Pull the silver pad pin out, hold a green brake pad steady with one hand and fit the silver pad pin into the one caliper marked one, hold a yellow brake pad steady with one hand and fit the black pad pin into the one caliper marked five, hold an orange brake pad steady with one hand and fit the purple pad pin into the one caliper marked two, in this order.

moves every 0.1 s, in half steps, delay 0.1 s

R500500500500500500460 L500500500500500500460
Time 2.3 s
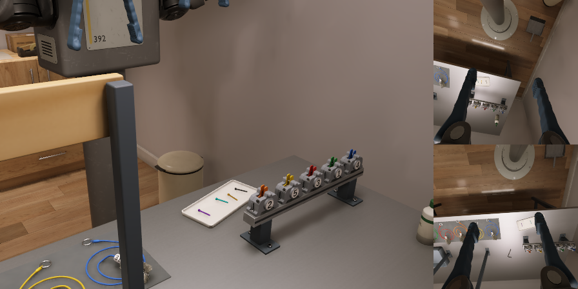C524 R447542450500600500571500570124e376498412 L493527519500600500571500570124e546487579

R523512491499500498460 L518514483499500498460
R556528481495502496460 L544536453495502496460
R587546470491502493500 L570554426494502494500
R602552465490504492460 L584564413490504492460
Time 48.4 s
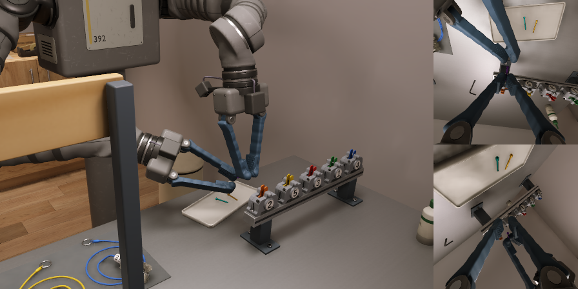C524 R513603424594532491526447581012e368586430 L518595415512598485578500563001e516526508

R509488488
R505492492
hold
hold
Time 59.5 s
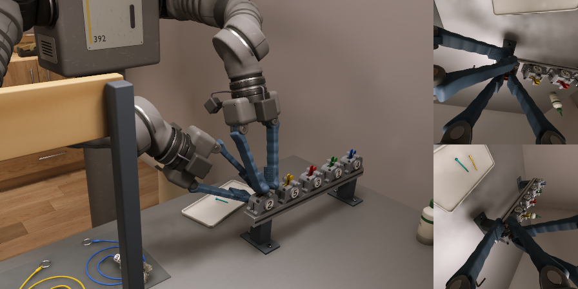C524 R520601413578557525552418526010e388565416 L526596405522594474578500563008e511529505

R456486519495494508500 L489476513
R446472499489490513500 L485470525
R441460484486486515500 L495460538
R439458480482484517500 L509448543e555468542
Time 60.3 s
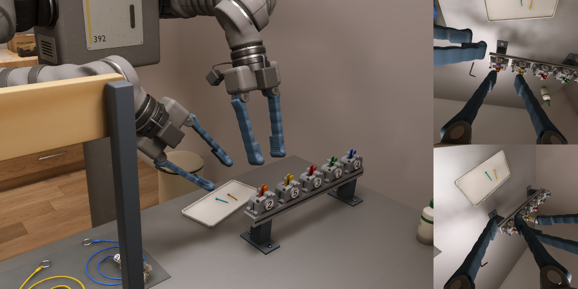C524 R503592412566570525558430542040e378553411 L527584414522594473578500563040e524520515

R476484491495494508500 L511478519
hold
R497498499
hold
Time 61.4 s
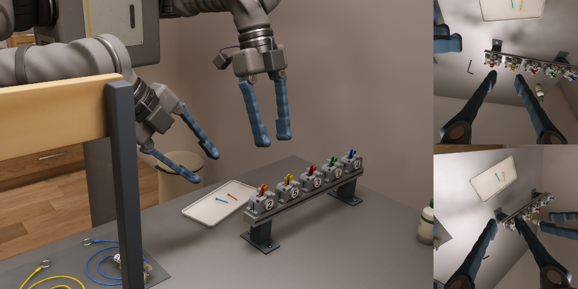C524 R498588410561575525560436548040e376548410 L530578419522594473578500563040e527516519

done
